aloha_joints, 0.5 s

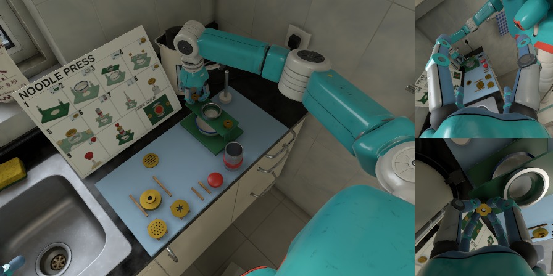R joints 62 47 -49 58 72 -91 -84, 581 -382 113, 0 -1 -100, -21 98 -1, 21, tips 0 -17 123, 16 0 123, 0 17 123, -18 0 123. L joints 28 42 0 109 -51 85 -120, 365 188 342, -22 -97 -14, -93 16 34, 126, tips 0 73 123, 73 0 123, 0 -73 123, -73 0 123. Torso joints 495. Base. Camera 158 40 771, 37 -41 -83, -76 -65 -1
[0.487, 0.732, -0.002, 1.908, -0.896, 1.479, -2.093, 1.00, 0.000, 0.073, 0.123, 0.073, 0.000, 0.123, 0.000, -0.073, 0.123, -0.073, 0.000, 0.123, 1.086, 0.822, -0.859, 1.006, 1.252, -1.592, -1.466, 0.16, 0.000, -0.017, 0.123, 0.016, 0.000, 0.123, 0.000, 0.017, 0.123, -0.018, 0.000, 0.123, 0.495, 0.000, 0.000, 0.000]

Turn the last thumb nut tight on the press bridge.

[0.488, 0.732, -0.002, 1.908, -0.896, 1.479, -2.093, 1.00, 0.000, 0.073, 0.123, 0.073, 0.000, 0.123, 0.000, -0.073, 0.123, -0.073, 0.000, 0.123, 1.070, 0.801, -0.805, 0.999, 1.206, -1.618, -0.537, 0.04, 0.000, 0.003, 0.113, -0.009, 0.000, 0.108, 0.000, -0.007, 0.108, 0.009, 0.000, 0.108, 0.494, 0.000, 0.000, 0.000]
